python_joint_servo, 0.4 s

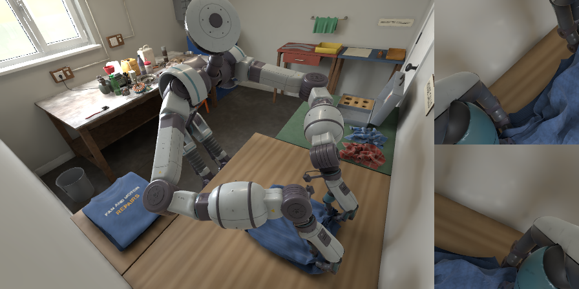R joints 76 53 -40 95 45 -75 39, 829 -396 57, -3 3 -100, 98 -18 -4, 0, tips 23 51 151, 31 72 154, 6 71 153. L joints 114 8 -96 78 55 -67 66, 827 -201 51, -7 3 -100, -97 22 7, 4, tips 23 -49 151, 28 -74 154, 5 -73 154. Torso joints 395. Base. Camera 779 -790 797, -50 59 -63, 80 60 -8
right.servo_j([1.324, 0.917, -0.699, 1.656, 0.778, -1.302, 0.685])
right.gripper.move(0.000)
right.move_thumb(0.023, 0.051, 0.151)
right.move_index(0.031, 0.072, 0.154)
right.move_middle(0.006, 0.071, 0.153)
left.servo_j([1.995, 0.133, -1.669, 1.358, 0.960, -1.178, 1.156])
left.gripper.move(0.004)
left.move_thumb(0.023, -0.049, 0.151)
left.move_index(0.028, -0.074, 0.154)
left.move_middle(0.005, -0.073, 0.154)
torso.move(0.395)
base.move(0.000, 0.000, 0.000)

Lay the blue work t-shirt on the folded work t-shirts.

right.servo_j([1.291, 0.959, -0.662, 1.742, 0.735, -1.251, 0.736])
right.move_thumb(0.025, 0.073, 0.141)
right.move_index(0.029, 0.053, 0.146)
right.move_middle(0.007, 0.064, 0.150)
left.servo_j([2.030, 0.153, -1.679, 1.447, 0.870, -1.204, 1.235])
left.gripper.move(0.000)
left.move_thumb(0.025, -0.072, 0.141)
left.move_index(0.029, -0.054, 0.146)
left.move_middle(0.006, -0.064, 0.150)
